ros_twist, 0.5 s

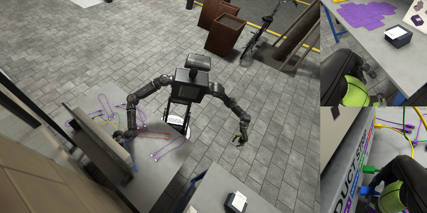R 521 -554 58, 45 -38 -81, -64 -77 0, 2, tips 14 35 124, 16 59 125, 7 45 62, -10 43 56, -22 42 51. L 395 455 178, 39 -45 -80, -74 -67 1, 18, tips 15 -24 124, 15 -70 125, 6 -44 74, -9 -40 66, -21 -39 59. Base. Camera 947 -178 1310, -57 -3 -82, -16 98 8

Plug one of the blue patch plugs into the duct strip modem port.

right_twist: {linear: {x: 0.012, y: -0.003, z: 0.001}, angular: {x: 0.04, y: -0.03, z: 0.20}}
right_gripper: {position: 0.000}
right_thumb: {thumb_x: 0.005, thumb_y: -0.001, thumb_z: 0.000}
right_index: {index_x: 0.000, index_y: 0.000, index_z: 0.000}
right_middle: {middle_x: 0.000, middle_y: 0.000, middle_z: 0.000}
right_ring: {ring_x: 0.000, ring_y: 0.000, ring_z: 0.000}
right_little: {little_x: 0.000, little_y: 0.000, little_z: 0.000}
left_twist: {linear: {x: -0.001, y: 0.000, z: 0.001}, angular: {x: 0.00, y: 0.00, z: 0.00}}
left_gripper: {position: 0.018}
left_thumb: {thumb_x: 0.000, thumb_y: 0.000, thumb_z: 0.000}
left_index: {index_x: 0.000, index_y: 0.000, index_z: 0.000}
left_middle: {middle_x: 0.000, middle_y: 0.000, middle_z: 0.000}
left_ring: {ring_x: 0.000, ring_y: 0.000, ring_z: 0.000}
left_little: {little_x: 0.000, little_y: 0.000, little_z: 0.000}
cmd_vel: {linear: {x: 0.000, y: 0.000}, angular: {z: 0.000}}
